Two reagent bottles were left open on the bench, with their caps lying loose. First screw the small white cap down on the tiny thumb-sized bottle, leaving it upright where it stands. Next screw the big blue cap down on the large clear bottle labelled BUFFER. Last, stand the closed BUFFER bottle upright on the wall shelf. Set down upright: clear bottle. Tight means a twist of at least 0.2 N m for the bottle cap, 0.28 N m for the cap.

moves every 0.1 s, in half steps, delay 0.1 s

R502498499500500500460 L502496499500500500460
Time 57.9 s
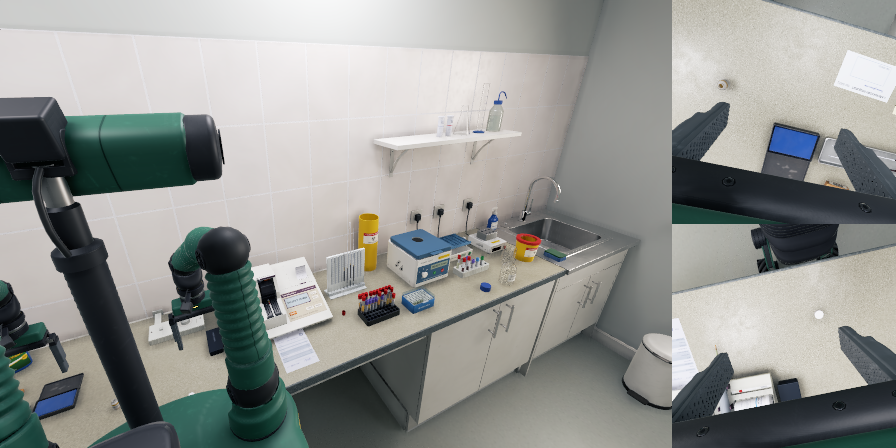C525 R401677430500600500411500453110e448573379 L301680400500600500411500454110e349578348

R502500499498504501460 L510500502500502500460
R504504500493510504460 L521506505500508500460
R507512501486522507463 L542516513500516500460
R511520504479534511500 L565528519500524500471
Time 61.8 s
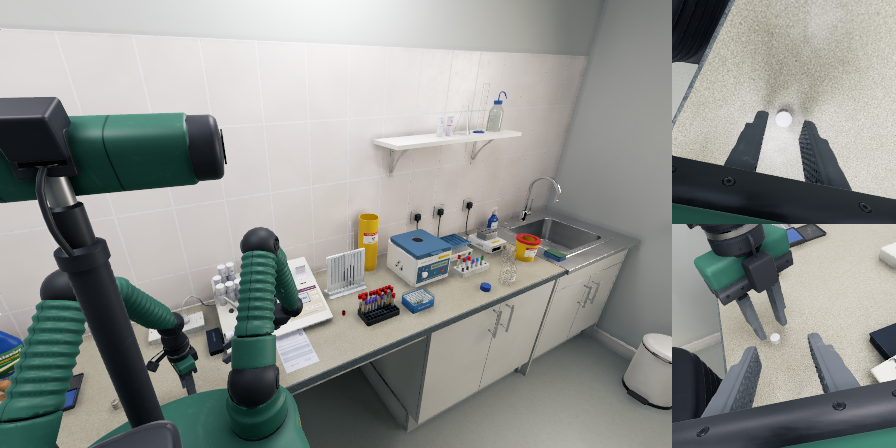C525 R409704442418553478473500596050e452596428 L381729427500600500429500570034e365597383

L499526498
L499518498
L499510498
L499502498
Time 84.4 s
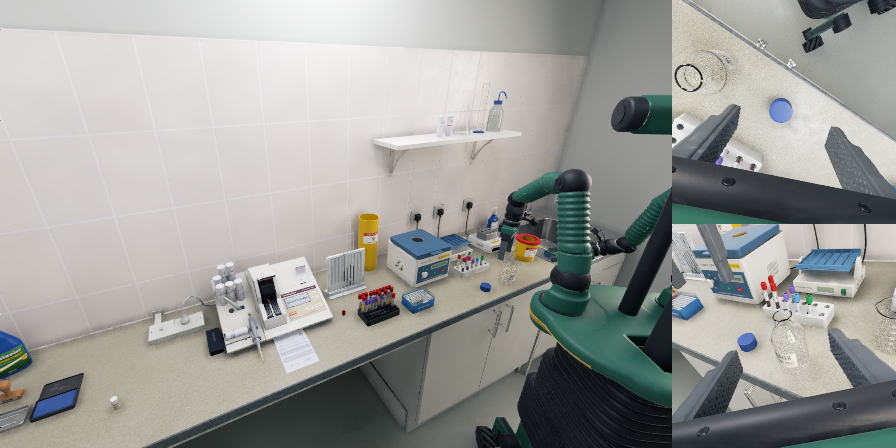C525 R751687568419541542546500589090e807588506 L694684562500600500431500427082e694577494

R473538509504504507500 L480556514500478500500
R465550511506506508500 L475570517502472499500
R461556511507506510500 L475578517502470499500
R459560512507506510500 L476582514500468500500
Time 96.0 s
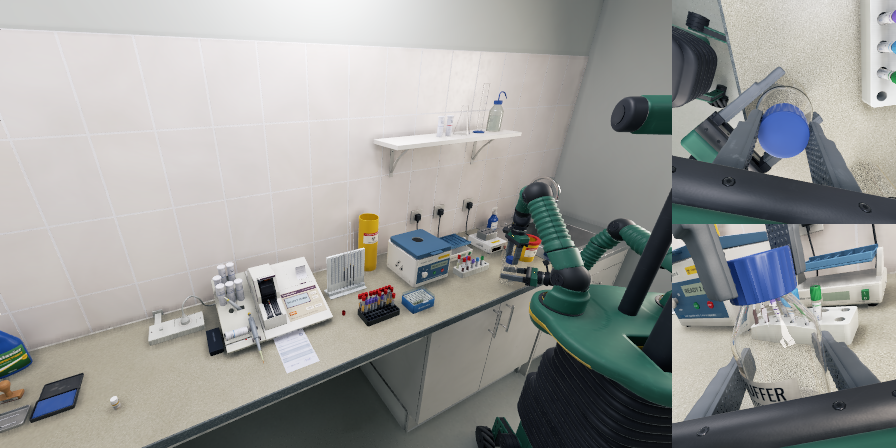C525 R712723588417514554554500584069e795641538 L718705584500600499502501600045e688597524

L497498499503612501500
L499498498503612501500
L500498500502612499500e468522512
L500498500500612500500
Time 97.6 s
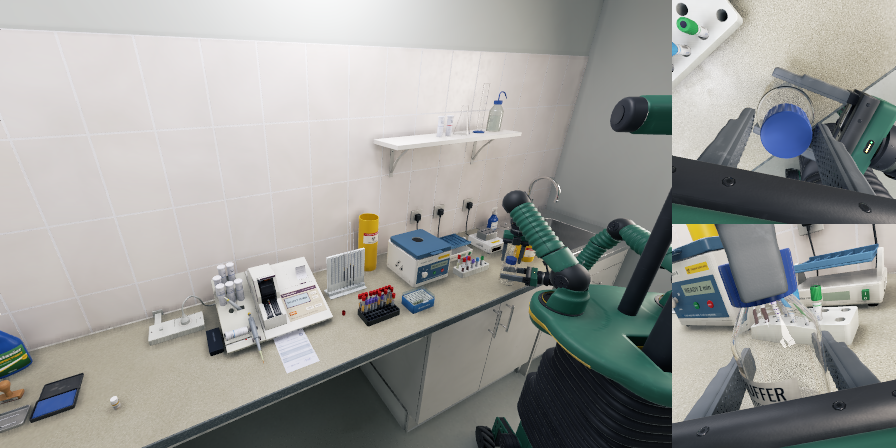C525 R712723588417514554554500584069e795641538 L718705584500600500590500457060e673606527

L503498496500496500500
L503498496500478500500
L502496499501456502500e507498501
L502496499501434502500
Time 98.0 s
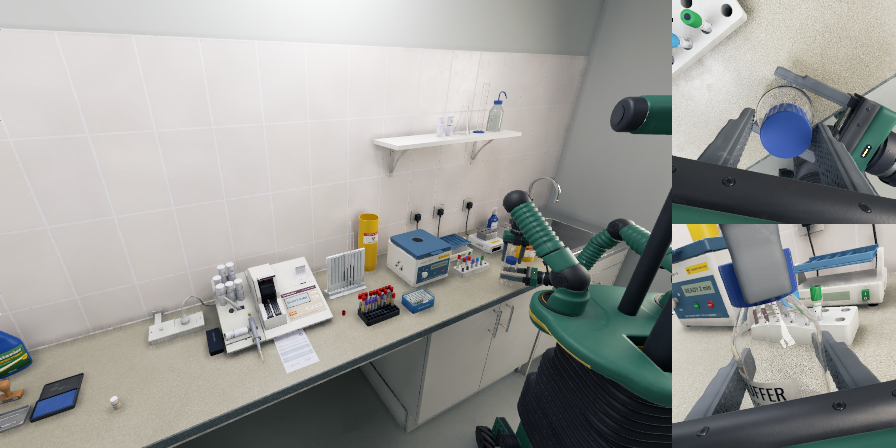C525 R712723588417514554554500584069e795641538 L718706584500600500594500466060e673606527

L501496497500418500500
L501498497500410500500
L501498497500410500500
L501496497500410500500
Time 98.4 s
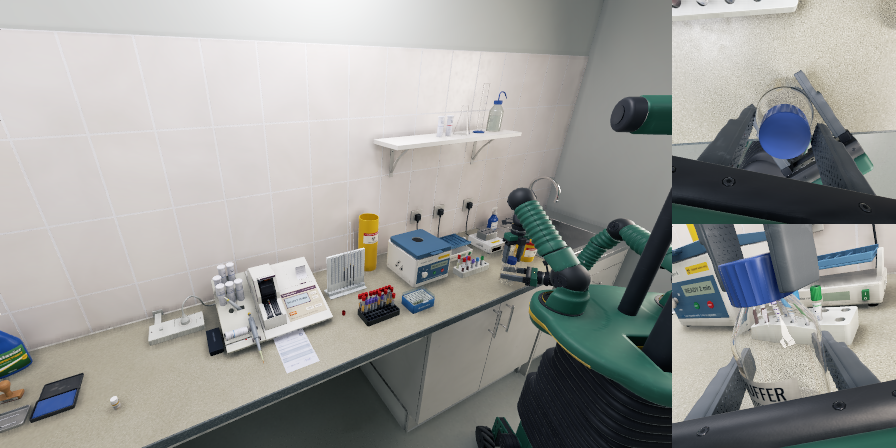C525 R712723588417514554554500584069e795641538 L718706584500600500597500524060e677603526

L501496497500408500500
L501496497500408500500
L500498500500410500500
L502498499500410500500
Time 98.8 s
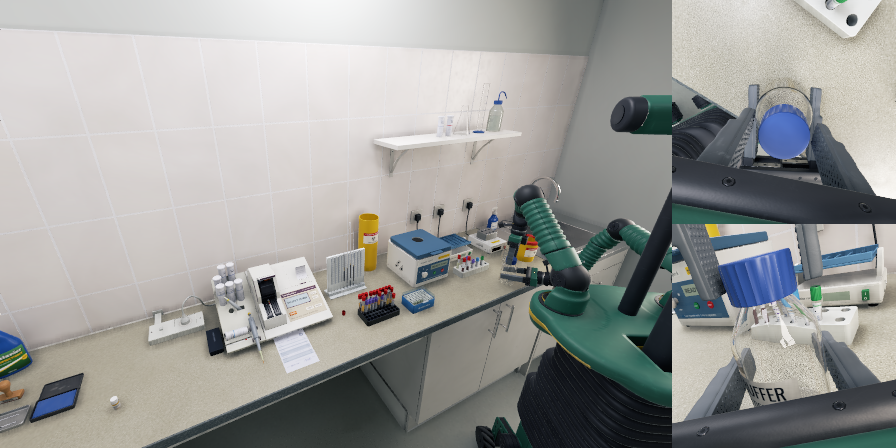C525 R712723588417514554554500584069e795641538 L718705584500600500562500578060e682600525

L501496497500412500500
L501496497500424500500
L499498498500442500500
L499498498500468500500
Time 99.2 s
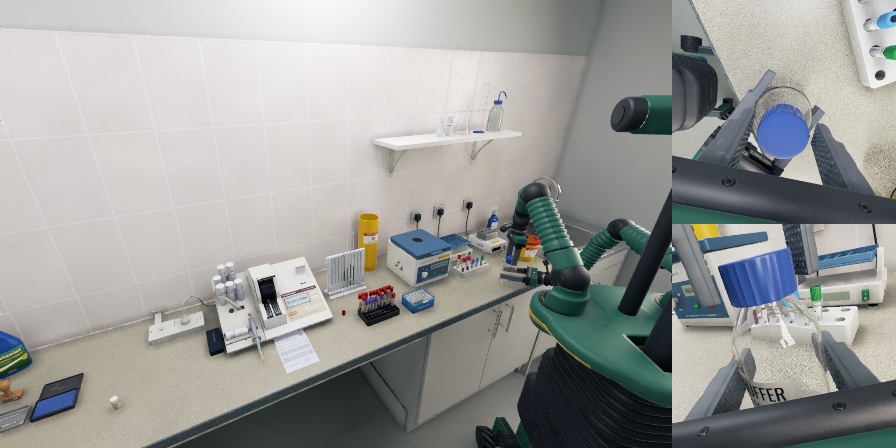C525 R712723588417513554554500584069e795641538 L718705584500600500509500600060e686597524

L501496497500488500500
hold
L501498497500500500460
L501498497500502500460
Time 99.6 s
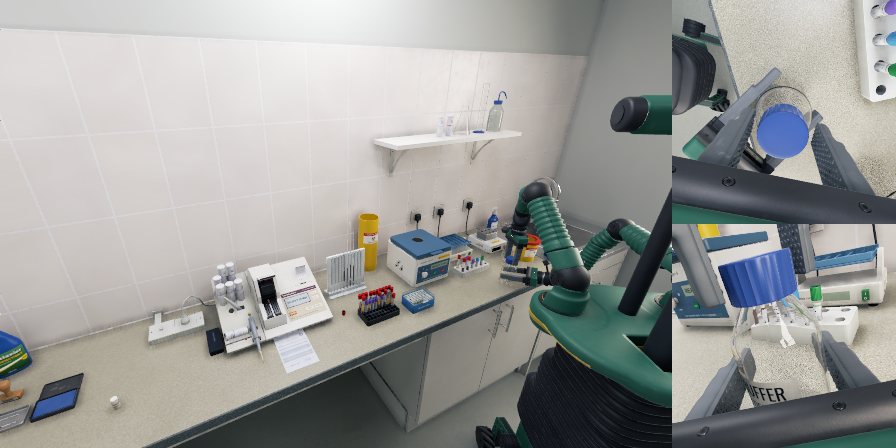C525 R712723588417514554554500584069e795641538 L718705584500600500499500600060e688597523

L501498497501502502460
L500496500501500502460
L500496500500504500490
L500496500500522500490
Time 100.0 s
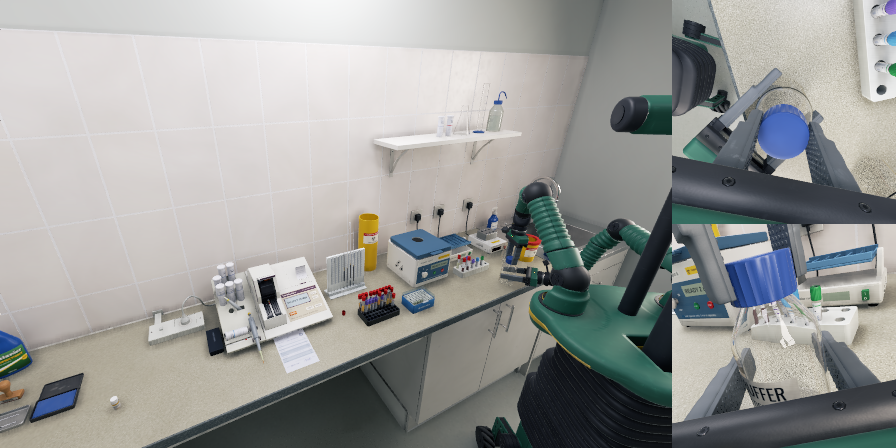C525 R712723588417514554554500584069e795641538 L718705584500600500499500600045e688597523

L502496499501544502490
L501498497501568502500
L499498498500588500500e471516510
L499498498500598500500
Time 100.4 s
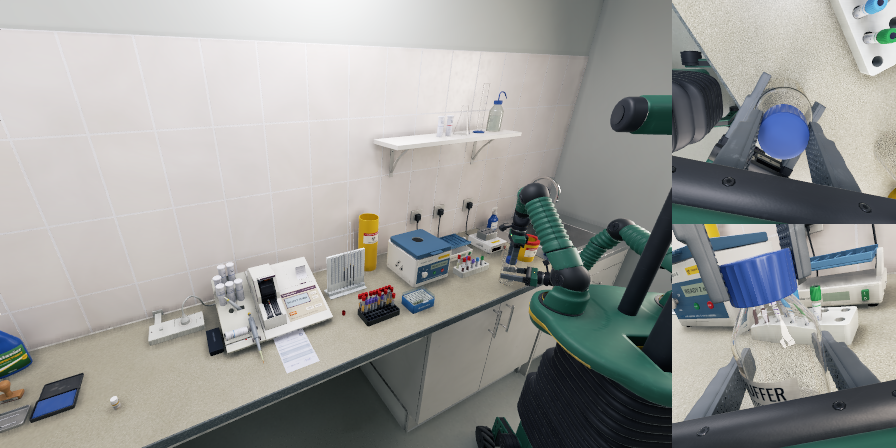C525 R712723588417513554554500584069e795641538 L718706584500600500536500593045e686598524

L499498498500600500500
L501498497500600500500
L501498497500598500500
L501498497500598500500
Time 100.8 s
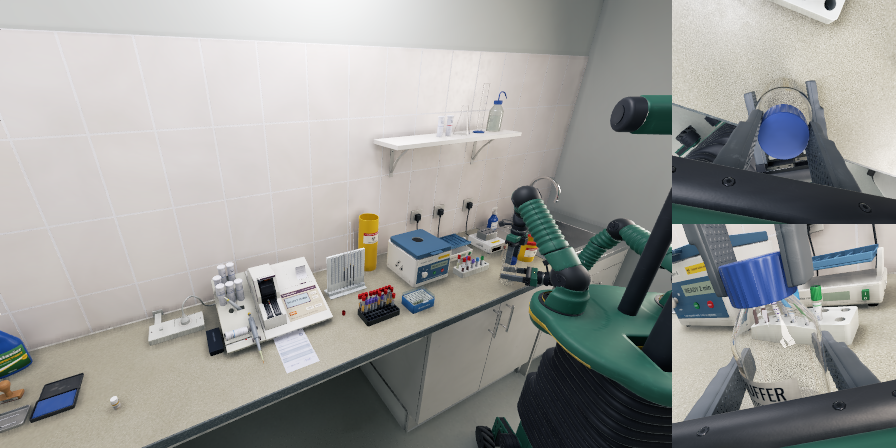C525 R712723588417514554554500584069e795641538 L718706584500600500588500547045e680601526

L499498498500596500500
L499498498500584500500
L499498498500564500500
L500498496500542500500
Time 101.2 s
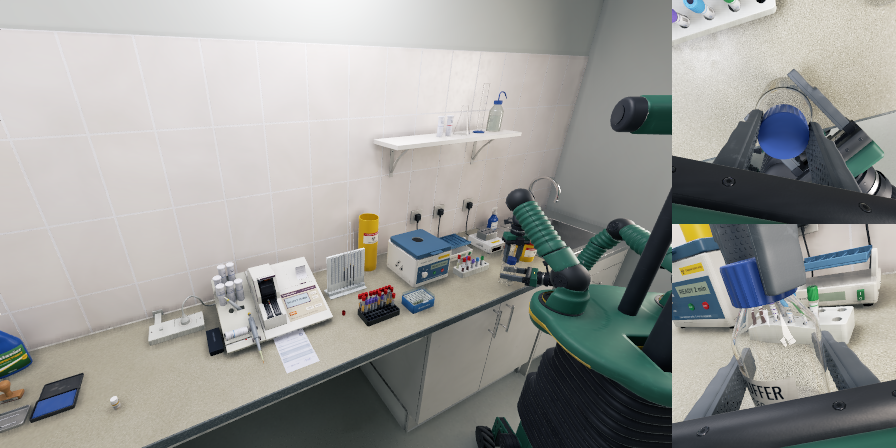C525 R712723588419514557558500582069e795641538 L718706584500600500600500491045e676604527

hold
hold
hold
L504498494500508500525
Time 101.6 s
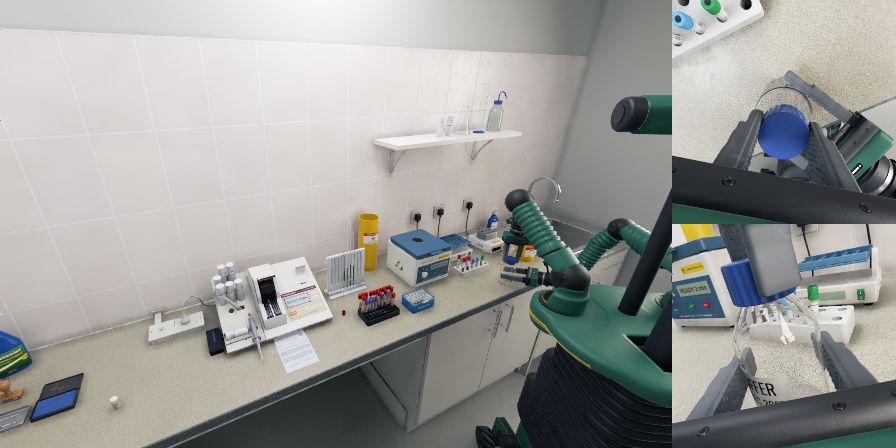C525 R713723588419514556557500582067e795641538 L718706584500600501598500480045e675605527

hold
hold
hold
L502496499499500498505
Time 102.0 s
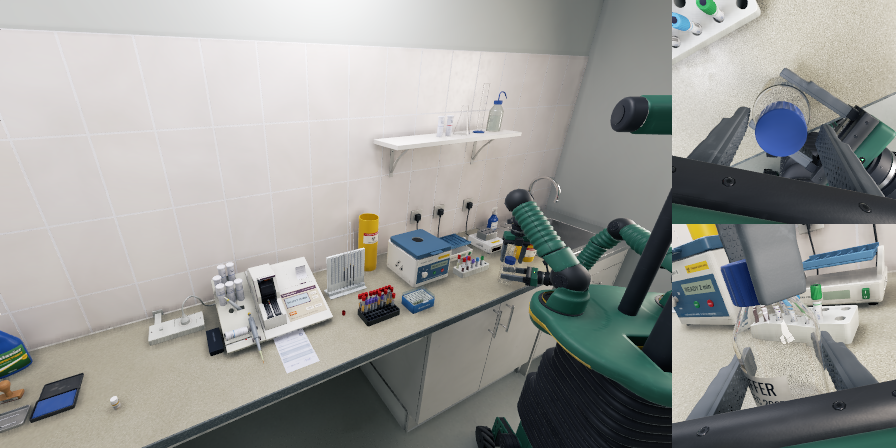C525 R712723588417514554554500584067e795641538 L718706584500600501597500477070e674605527

L502486499e495506503
L498474496500500500535
L486460489
L473452482
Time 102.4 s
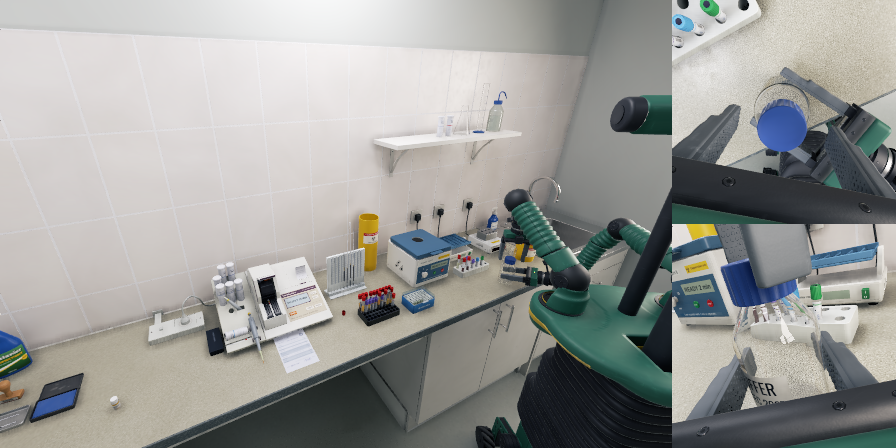C525 R712723588417514554554500584067e795640538 L718703584500600501597500477096e673604526

L451452469
R502496499 L431458456
R502490499 L416466448
R502480499 L408472445
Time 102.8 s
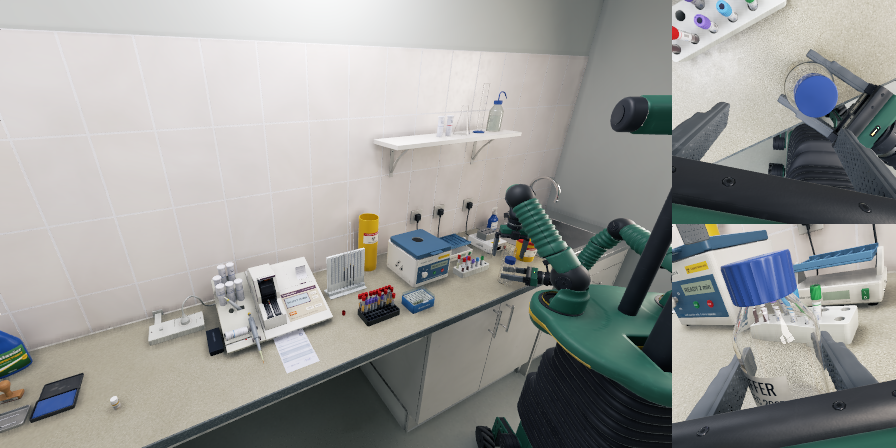C525 R712723588417514554554500584067e795641538 L706694577500600501597500477110e668597517

R502460499 L406472442
R506442499500502500500 L408472441e454482429
R514422502500506500500 L414474444498500501500e438502437
R521406507501508502500 L422478451e430520445
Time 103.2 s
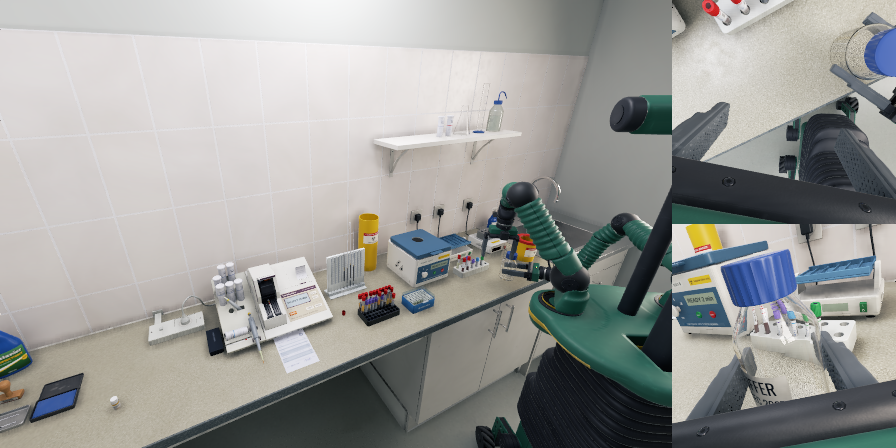C525 R713715588418515555555500583067e796634537 L687689566500600501597500477110e660590500

R529394513501510502500 L442482464e440526460
R536390514501510502500 L463486476e457524477
R541392515501512502500 L485492487e478514491
R544394516501514502500 Le492508502
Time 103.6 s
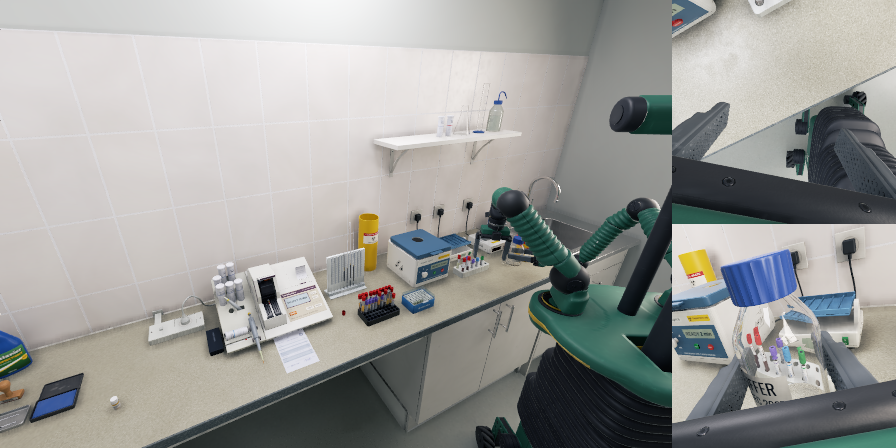C525 R719694591422514561561500579067e800616531 L676686559501600501597500477110e648593490

R549396518503514501500
R552398519503514501500 L503496496
R552400519500514500500
R550400520500514500500
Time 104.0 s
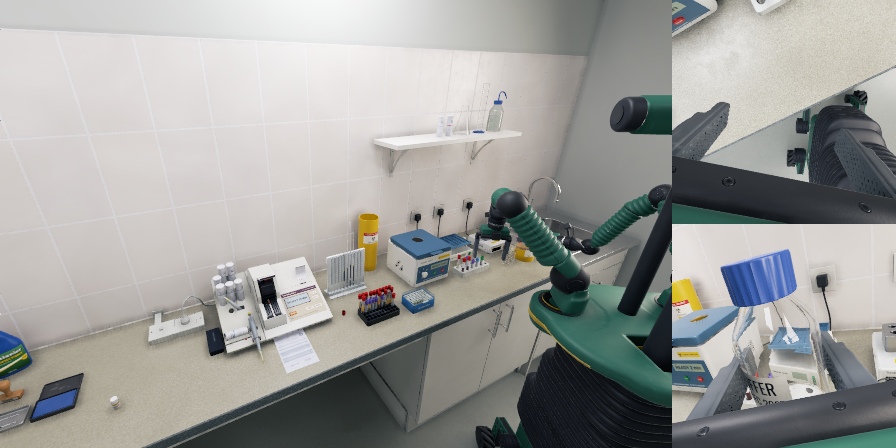C525 R729673595428514569569500572067e803599518 L676686559500600500597500477110e647594490

R547398519501512502500
R544396516501512502500
R535392512501510502500
R525390505502508499500
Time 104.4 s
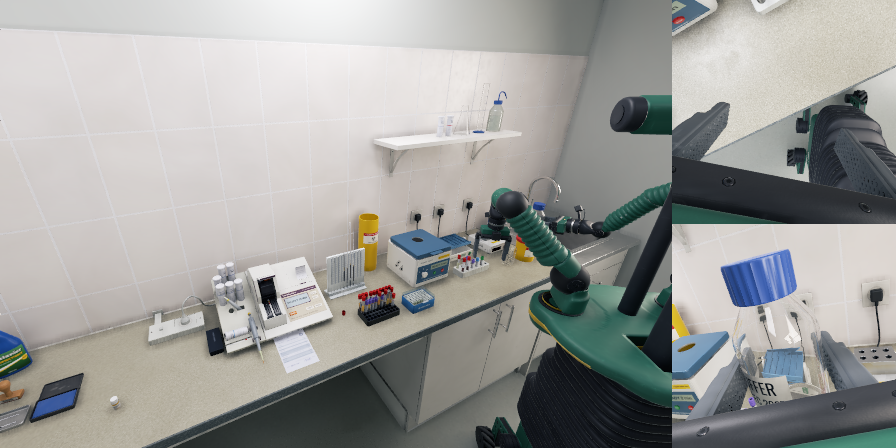C525 R738653599435514575575500566067e803585503 L676686559500600500597500477110e647594490

R517388503502506499500
R510384502
R507382501501504502500
R507384501
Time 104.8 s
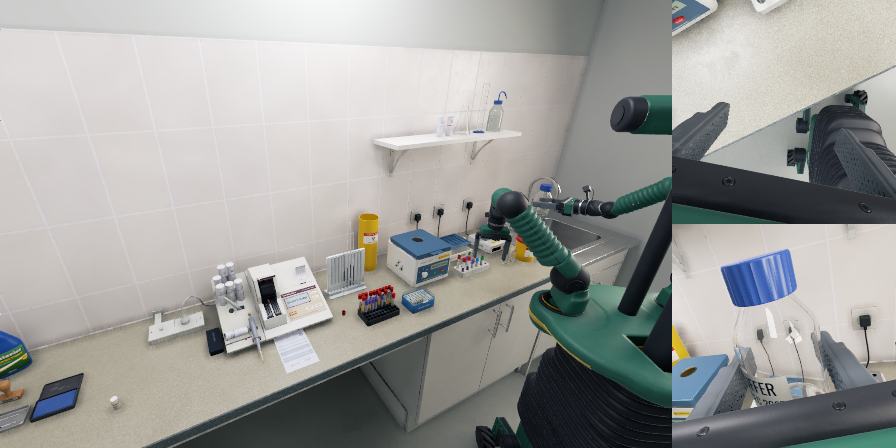C525 R741630600438514577578500563067e799577486 L676686559500600500597500477110e647594490

R506384499
R509384500501502502500
R509384500
R508384498
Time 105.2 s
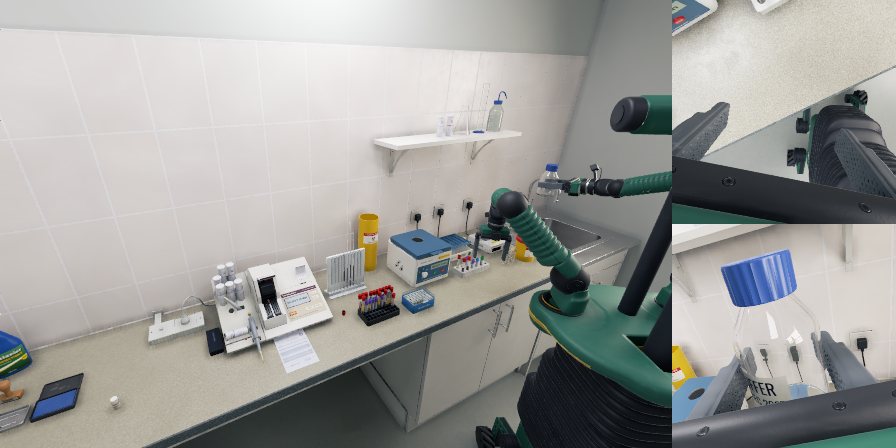C525 R742607601439514578579500562067e795574474 L676686559500600500597500477110e647594490

R508390498
R506402499
R506426499
R505450497
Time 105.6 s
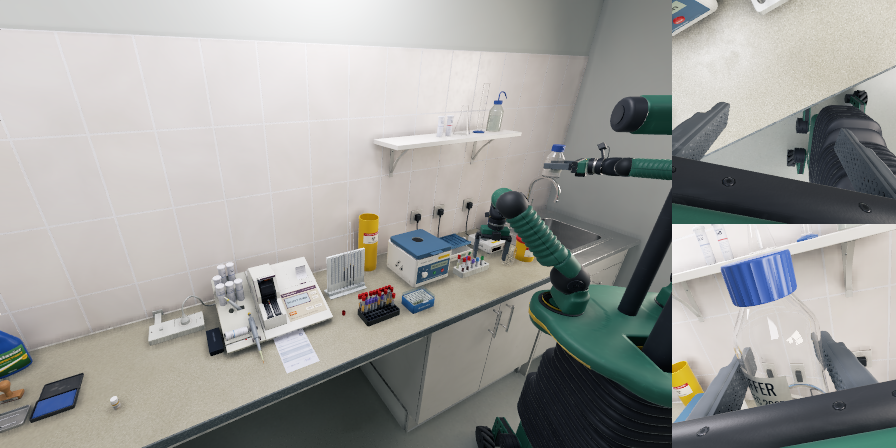C525 R743586601439514578579500562067e793573470 L676686559500600500597500477110e647594490

R504474498
R503488496
hold
hold
hold
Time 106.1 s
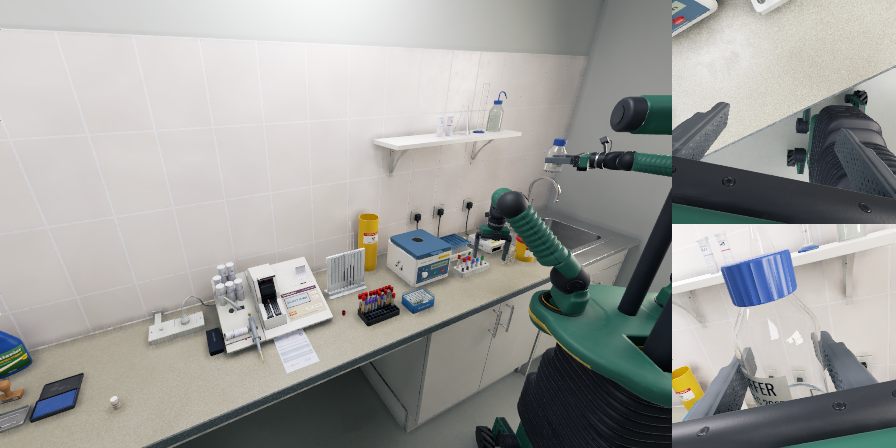C525 R743582601439514578579501562067e793573470 L676686559500600500597500477110e647594490

hold
R504496496 L504496498
L505496497
R504496496
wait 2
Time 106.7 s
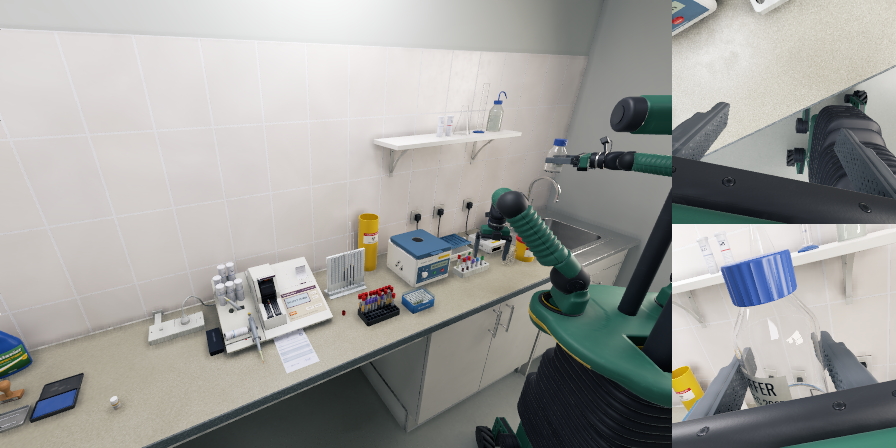C525 R743582601439514578579501562067e793573470 L676686559500600500597500477110e647594490

R502494495 L501494497
R503484496e500488500 L501486497e501488502
R503470496e501474502 L503472496e501474502
R502458495e501462502 L503458496e499462503
R504448494e501458502 L503448496e500458500
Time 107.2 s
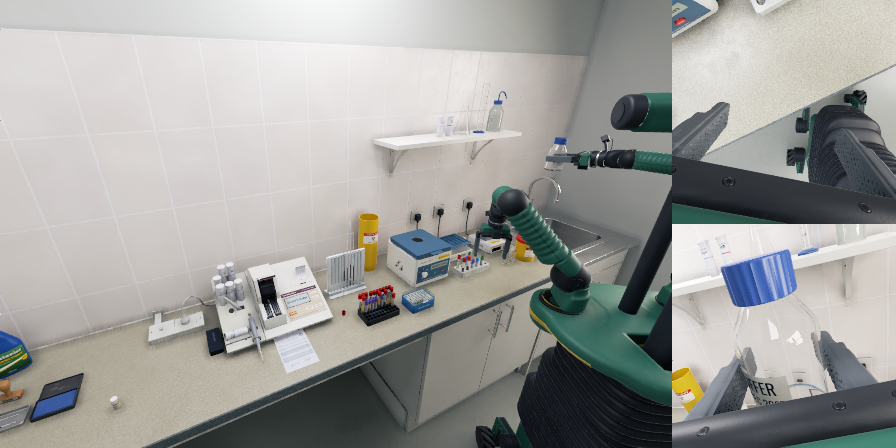C525 R743579601439513578579501561067e793571470 L676683559500600500597500477110e647592490

R504442496e501456502 L501442497e501454497
R503446496e501456502 L501448497e500456500
R503452496e501456502 L501454497e499458503
R503454496e501456502 L503456496e499458503
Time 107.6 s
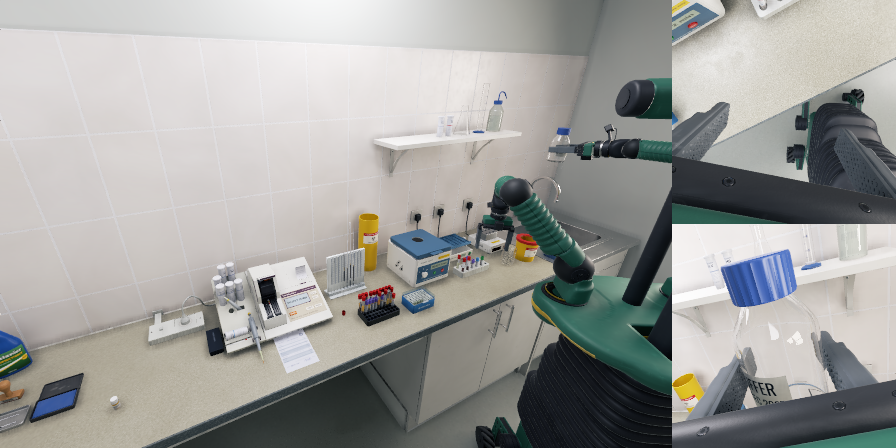C525 R743569601439514578579501562067e793562470 L676673559500600500597500477110e647582490

R503450496e501456502 L503450496e501456502
R503450496e501456502 L503450496e501456502
R503452496e501456502 L501452497e501456502
R503454496e501456502 L501456497e499458503
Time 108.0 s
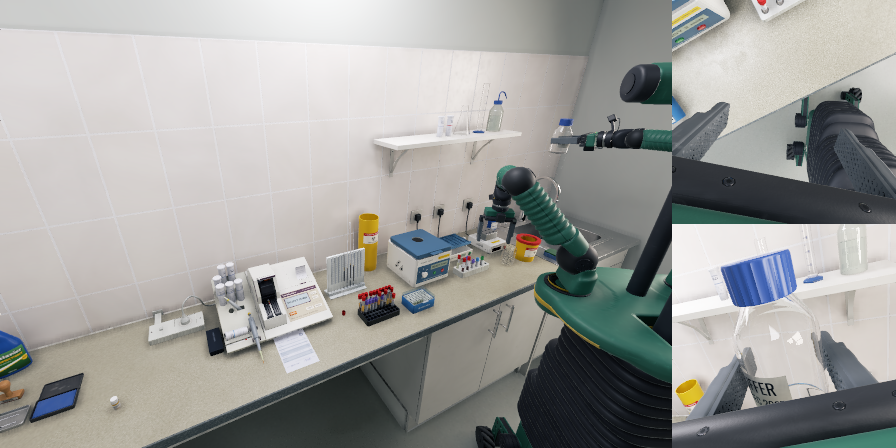C525 R744560601439514578579501561067e793553470 L676663559500600500597500477110e647573490

R503454496e501456502 L503454496e499458503
R504452496e501456502 L503454496e499458503
R502452495e501456502 L503452496e501456502
R502454495e501456502 L501454497e499458503
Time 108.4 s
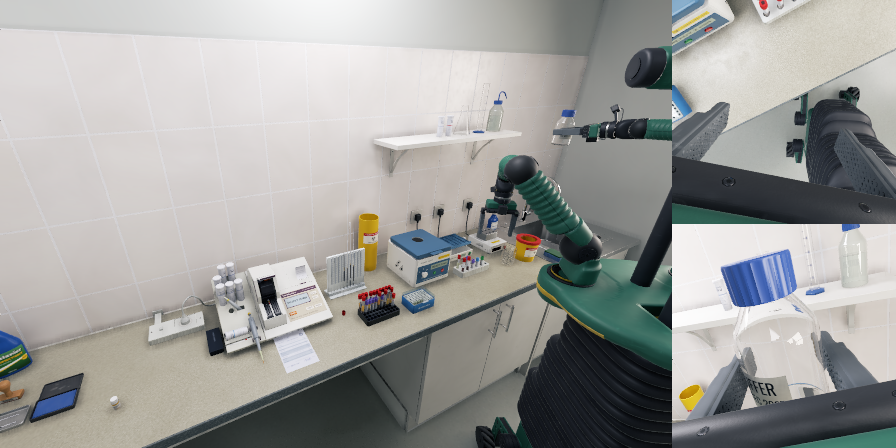C525 R744551601439514578579501561067e793543470 L676654559500600500597500477110e647564490

R503462496e501456502 L501462497e498460505
R504474496e501468502 L503476496e498472505
Re501486502
hold
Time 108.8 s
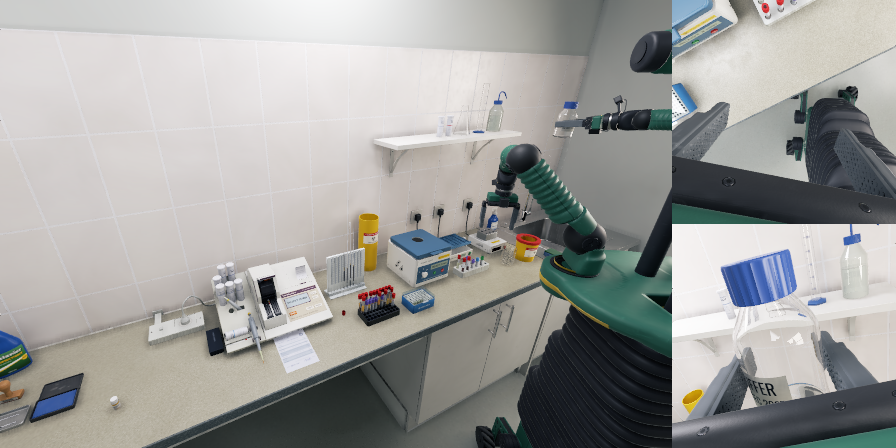C525 R743544601439513578579500561067e793535470 L676647559500600500597500477110e647556490

hold
R503494496
hold
hold
B502502505
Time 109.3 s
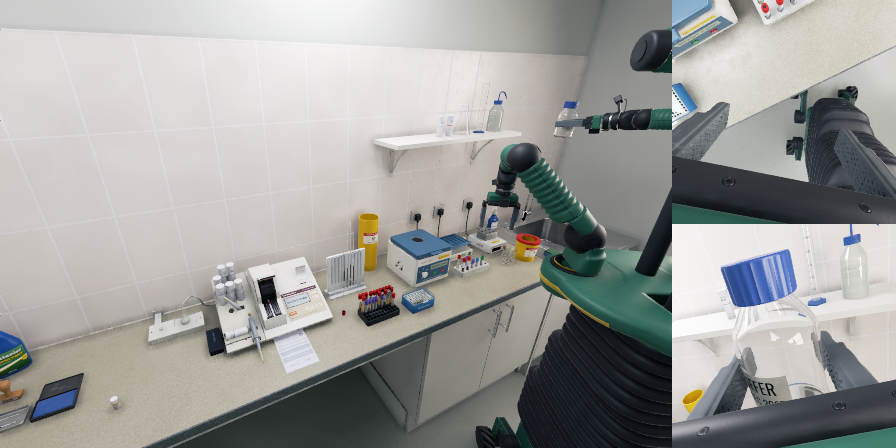C525 R743544601439514578579501562067e793535470 L676647559500600500597500477110e647556490

B506509516
B511518530
B515526544
B519533555
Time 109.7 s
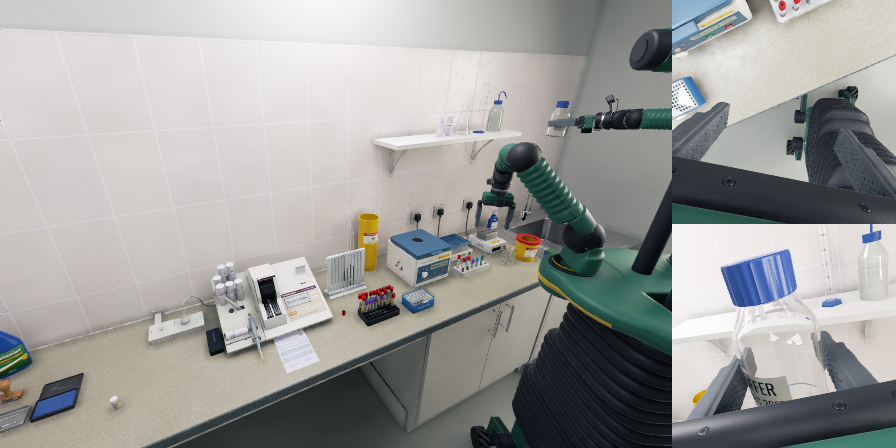C525 R733543604434513574575501566067e788535475 L667646558499600500599501483110e641556488

B522539564
B524542570
B525543572
R502492490502502499500 B525543572
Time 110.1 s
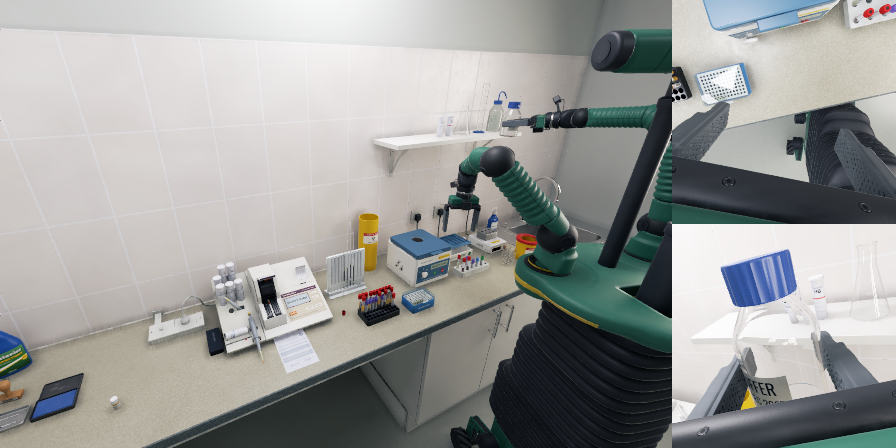C525 R681544609421514559560501580067e767535493 L627648551500600500600500503110e620556478

B523541569
B521536562
B518530552
B514523541
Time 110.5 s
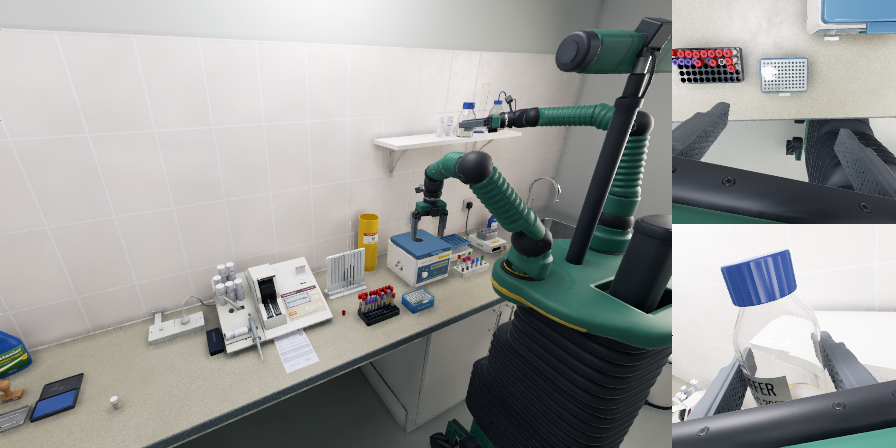C525 R633544603411514543544500590067e740535506 L592648536501600500597499523110e599555462

B509516527
B504507513
hold
hold
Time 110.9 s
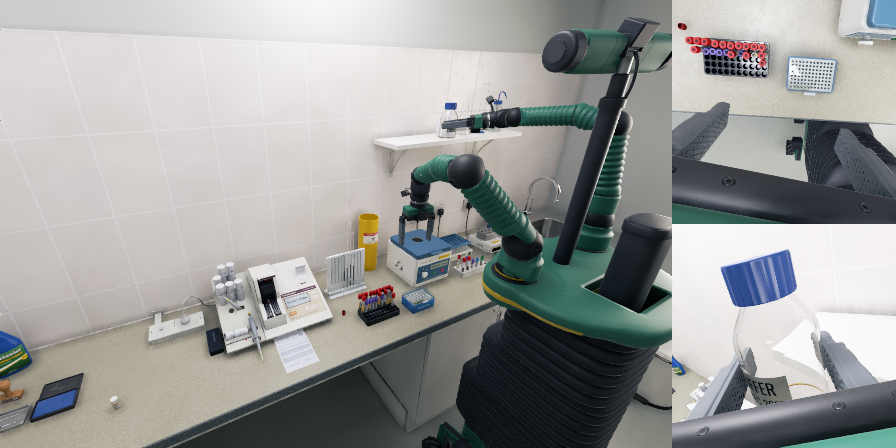C525 R617544599408514537537500593067e728535510 L581648529501600500596499529110e592555455

hold
hold
hold
R489498492
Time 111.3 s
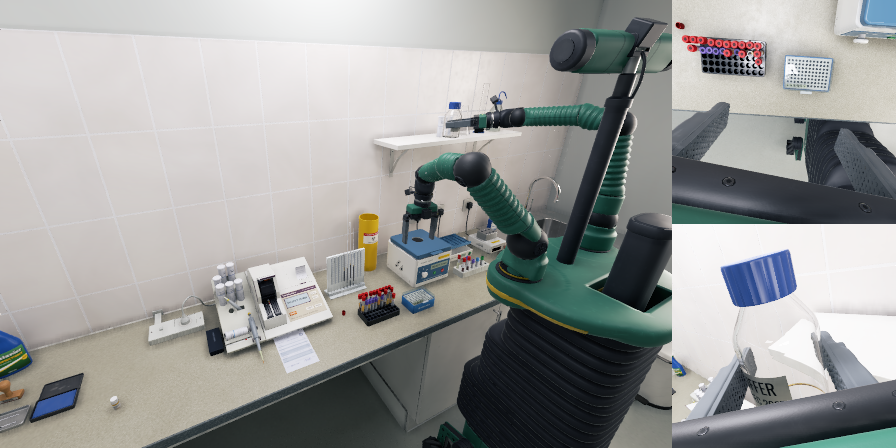C525 R621543600408513537538500593067e728535511 L584647530500600500596500529110e592555455

hold
hold
hold
hold
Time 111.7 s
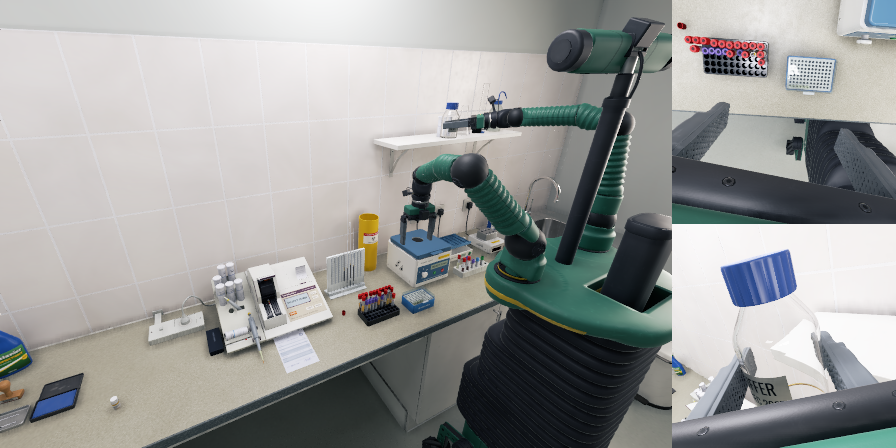C525 R618543599408514537537500593067e728535511 L582647529500600500596500529110e592556454

R503496514500502500500
R491496531500504500500
R478496555500506500500
R470498575501510502500
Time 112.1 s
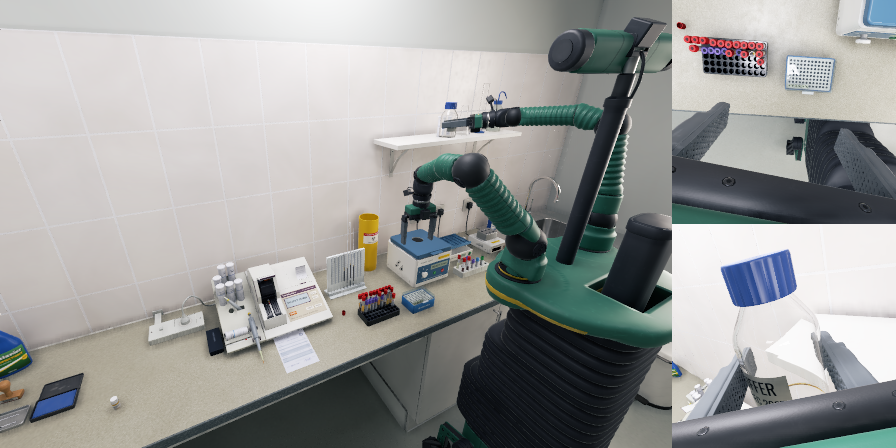C525 R617543604409514539539500592067e728535514 L582647529500600500596500529110e592556455

R467500586501512502500
R465502587501514502500
R468504583501514502500
R471504577501512502500
